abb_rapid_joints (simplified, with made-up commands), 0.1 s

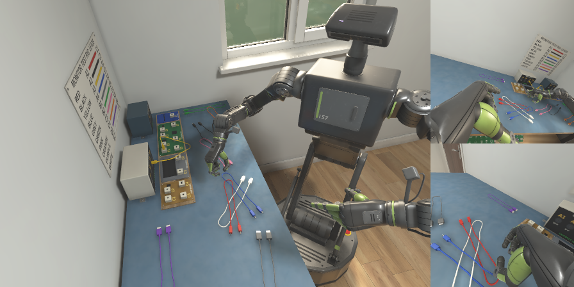R joints -26 39 29 127 56 -64 29, 364 -351 78, 14 42 -89, 96 -28 2, 9, tips 17 30 106, 18 64 108, 6 43 74, -10 41 65, -22 39 59. L joints 67 53 -60 99 126 -55 18, 448 82 288, -49 -71 -50, -82 57 0, 72, tips 15 12 123, 15 -106 124, 6 -43 75, -10 -40 66, -22 -39 60. Torso joints 426. Base. Camera 976 112 898, -60 -47 -65, -56 83 -9
T_ROB_R: MoveAbsJ [-25.9,39.1,28.5,127.0,55.5,-64.3,29.3], v10, fine, tool0;
T_ROB_R: g_MoveTo 9.0;
T_ROB_R: Set_thumb [17.5,30.0,106.3];
T_ROB_R: Set_index [17.6,64.5,108.1];
T_ROB_R: Set_middle [6.1,43.4,74.0];
T_ROB_R: Set_ring [-9.6,40.7,65.5];
T_ROB_R: Set_little [-21.5,39.5,59.4];
T_ROB_L: MoveAbsJ [66.8,52.8,-60.0,99.4,126.4,-54.8,17.8], v10, fine, tool0;
T_ROB_L: g_MoveTo 71.8;
T_ROB_L: Set_thumb [15.1,12.3,123.0];
T_ROB_L: Set_index [15.3,-105.5,123.8];
T_ROB_L: Set_middle [6.1,-43.5,74.7];
T_ROB_L: Set_ring [-9.9,-40.3,66.3];
T_ROB_L: Set_little [-21.7,-39.2,60.1];
Set_torso [425.8];
Set_base [0.0,0.0,0.0];

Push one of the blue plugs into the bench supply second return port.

T_ROB_R: MoveAbsJ [-18.7,31.4,15.6,132.6,35.1,-68.7,46.6], v600, fine, tool0;
T_ROB_R: g_MoveTo 9.1;
T_ROB_R: Set_thumb [17.5,29.9,106.3];
T_ROB_R: Set_index [17.3,64.8,108.2];
T_ROB_R: Set_middle [6.0,43.4,74.2];
T_ROB_R: Set_ring [-9.6,40.8,65.1];
T_ROB_R: Set_little [-21.6,39.5,59.3];
T_ROB_L: MoveAbsJ [66.8,52.9,-60.0,99.4,126.4,-54.7,17.8], v10, fine, tool0;
T_ROB_L: g_MoveTo 71.9;
T_ROB_L: Set_thumb [15.1,12.0,123.1];
T_ROB_L: Set_index [15.4,-105.7,124.1];
T_ROB_L: Set_middle [6.0,-43.4,75.0];
T_ROB_L: Set_ring [-9.8,-40.5,66.5];
T_ROB_L: Set_little [-21.4,-39.6,60.4];
